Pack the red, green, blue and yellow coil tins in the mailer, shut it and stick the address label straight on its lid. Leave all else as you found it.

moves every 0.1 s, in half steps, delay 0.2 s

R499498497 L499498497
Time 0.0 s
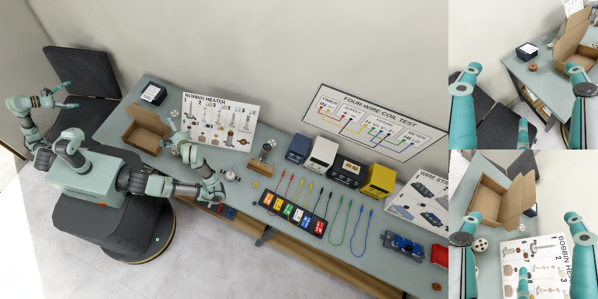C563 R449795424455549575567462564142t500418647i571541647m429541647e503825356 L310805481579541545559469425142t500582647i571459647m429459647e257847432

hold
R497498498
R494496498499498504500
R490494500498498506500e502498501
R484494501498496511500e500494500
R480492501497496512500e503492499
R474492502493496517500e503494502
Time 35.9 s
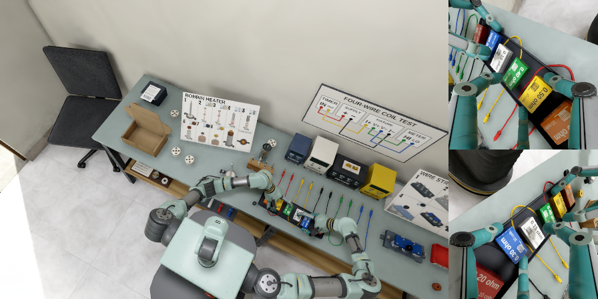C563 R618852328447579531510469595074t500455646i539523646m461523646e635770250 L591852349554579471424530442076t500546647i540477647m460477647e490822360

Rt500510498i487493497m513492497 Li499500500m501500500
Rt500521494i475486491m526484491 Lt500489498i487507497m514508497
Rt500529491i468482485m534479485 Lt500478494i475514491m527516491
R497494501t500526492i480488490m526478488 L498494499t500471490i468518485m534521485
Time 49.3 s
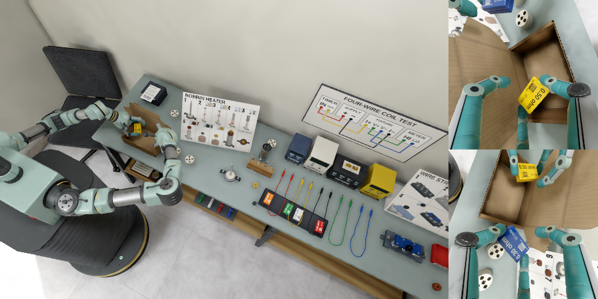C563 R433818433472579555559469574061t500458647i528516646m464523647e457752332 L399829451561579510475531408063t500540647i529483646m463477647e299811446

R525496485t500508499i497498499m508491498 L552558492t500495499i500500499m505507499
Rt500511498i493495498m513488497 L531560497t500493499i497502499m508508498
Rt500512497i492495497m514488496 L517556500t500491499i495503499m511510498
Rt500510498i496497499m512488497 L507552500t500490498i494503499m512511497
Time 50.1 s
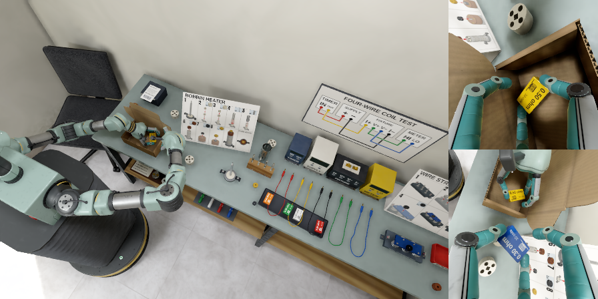C563 R440818429472579555559469574057t500459647i523513644m466523647e457753328 L415849448561579511475531408059t500540647i526485645m464476647e311817435

Rt500504499m503494499 L498502499t500501500i502499500m499499500
Rt500506499m504493499 Lt500503500i503498500m498499500
Rt500508498i498499499m508491498 Lt500504500i504498501m496499500
Rt500511498i494497498m512489497 Lt500508500i511494501m493497500
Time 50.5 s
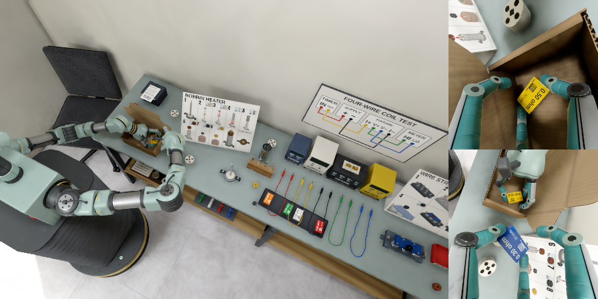C563 R440818429472579555559469574062t500458647i529517646m464523647e457753328 L416852448561579511476531408062t500541648i527484645m463475647e311818434

Rt500511498i493496498m513488496 Lt500508499i513493501m492498500
Rm512488497 Lt500505499i511494501m496500500
Rt500509498i499500500m509488497 Lm500502500
Rt500507499i503502501m506490498 Li503498500
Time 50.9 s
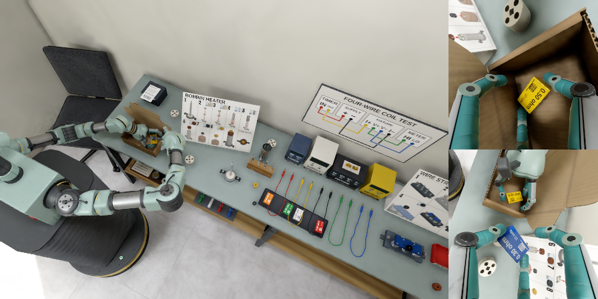C563 R440818429472579555559469574058t500459647i525515644m465523647e457753328 L416852448561579511476531408078t500549647i536479646m457473647e311818434

Rt500506499i505503502m504491499 Li502499500
Rt500505499i506503501m503492499
Rt500504499i505503501m503493499
Rt500505499
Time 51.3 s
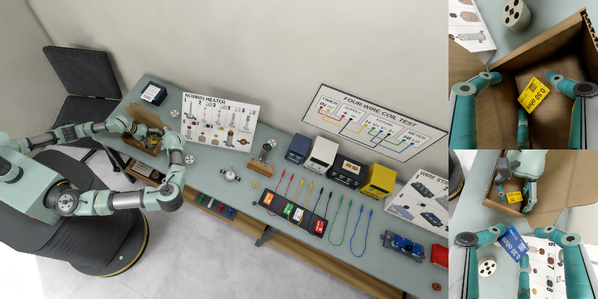C563 R440818429472579555559469574060t500459647i527516645m465523647e457753328 L416852448561579511476531408084t500550646i543475647m457474647e311818434

Rt500508499i498499500m508491498
Rt500512498i492495498m513488497
Rt500515497i488493496m517486495 L497494498
Rt500513497i492495497m515486495 L494482498
Rt500510498i500499500m510487497 L491464499
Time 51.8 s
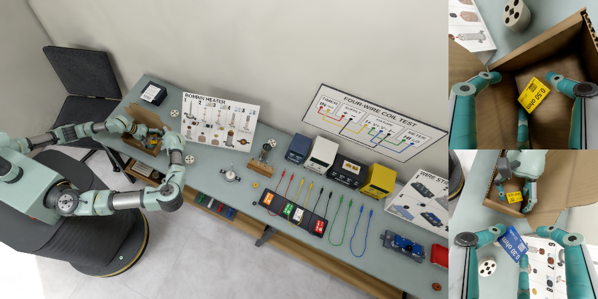C563 R440818429472579555559469574061t500459647i527516645m464522647e457753328 L416852448561579511476531408084t500550646i543475647m457475647e311818434

Rt500507498i506503502m505488498 L487442498
Rt500506499i508505503m503490499 L481422496
Rt500505499i507504502m503491499 L472404495
Ri505503501m503493499 L460392499
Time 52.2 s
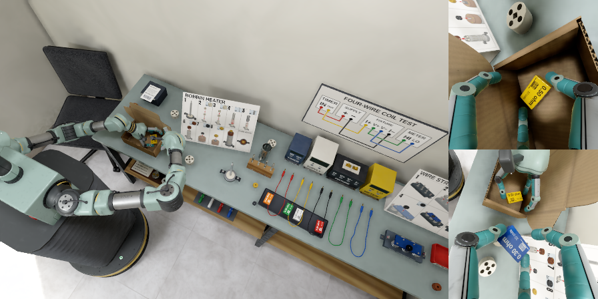C563 R440818429472579555559469574055t500459647i522512644m466524647e457753328 L415847448561579511476531408084t500550646i543475647m457475647e310817435

L436396505
Rt500507499i499500500m507491498 L416406510500502500500
Rt500510498i495497499m511488497 L407422516
Rt500512498i492496498m514487496 L410430518
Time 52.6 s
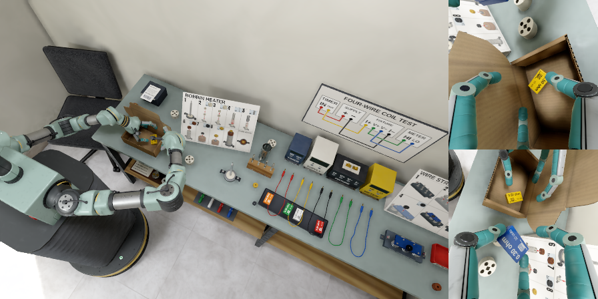C563 R440818429472579555559469574062t500458647i529517646m464523647e457753328 L409831448561578511476532408084t500550646i543475647m457475647e308811441

Ri494497498m512488496 L421440523
Rt500510498i499499499m510489497 L431446526
Rt500507499i503502501m506489498 L442454528
Rt500506499i506503502m504491499 L452460528497500501500
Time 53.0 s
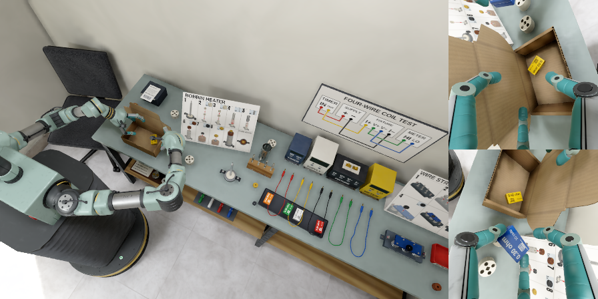C563 R440818429472579555559469574056t500459647i523513644m465523647e457753328 L394819451561578511475532409084t500550646i543475647m457475647e297806450

Rt500505499i506503502m503492499 L461468525
R496498499t500505499i505503501m503493499 L468474522
R483502508t500504499m504494499 L479482513
R465508515t500507499i499500500m507492499
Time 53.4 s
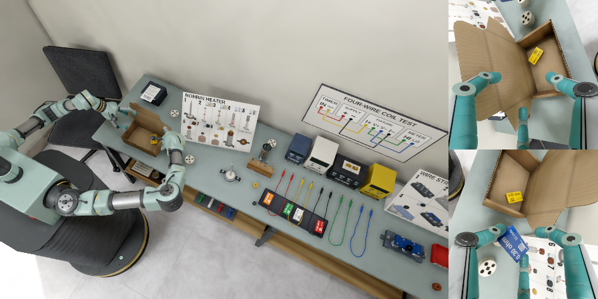C563 R440818429472579555559469574061t500459647i527516645m464523647e457753328 L386812456561579510475531408084t500550646i543475647m457475647e289801454

R446516526t500510498i494497498m511489497
R431522533t500512497i491495497m514487496
R413528542500498500500i494496498m513488496
R400532548t500510498i499499500m510488497
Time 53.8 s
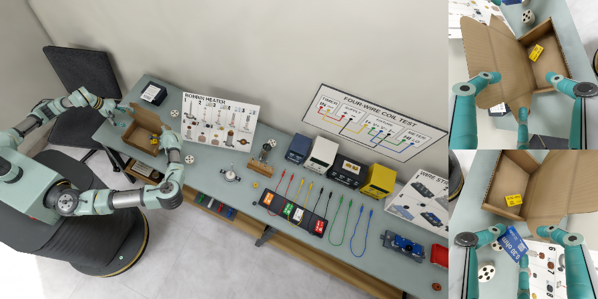C563 R436819431472579555559469574061t500459647i528516645m464522647e457753331 L384810458561579510475531408084t500550646i543475647m457475647e287800456

R386538553t500507499i504502502m507489498
R381542557t500506499i505503502m504490499e471494613
R384544559t500505499i506503501m503492499e465498614
R392540559503498499500t500504499i505503501m503493499
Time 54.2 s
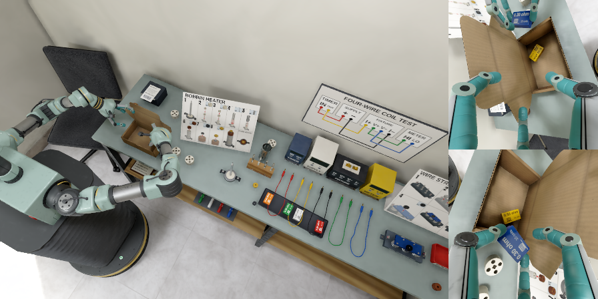C563 R421825439472579554559469575057t500459647i524514644m465523647e455752344 L384810458561579510475531408084t500550646i543475647m457475647e287799456

R402536559
R413534557t500507499i498499500m508491498
R431538552500500500500t500511498i493496498m513488497
R446546543t500515497i489494496m517486495
